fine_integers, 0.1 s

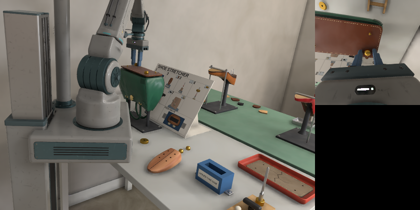R 218 525 289, 1 1 -100, -68 73 0, 30. Base. Camera 104 -886 555, 16 93 -32, 99 -14 9
21811,52470,28915,-11453,29164,97,3044,0,0,0

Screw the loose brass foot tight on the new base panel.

21850,52446,28879,-18739,25135,9,3044,0,9,0
